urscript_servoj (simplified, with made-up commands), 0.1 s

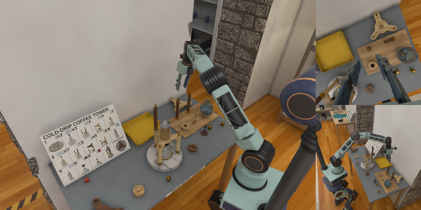R joints 6 42 -51 69 37 73 -28, 556 -349 1068, 17 -9 -98, -45 -89 0, 45. Torso joints 331. Base. Camera 62 721 1846, 42 -66 -62, -85 -53 -1
servoj([0.1076, 0.7362, -0.8941, 1.2022, 0.6475, 1.2718, -0.4812])
rq_move(171)
set_torso([0.331])
set_base([0.000, 0.000, 0.0000])

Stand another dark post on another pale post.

servoj([0.2362, 0.8439, -0.8790, 1.0725, 0.6998, 1.3106, -0.4966])
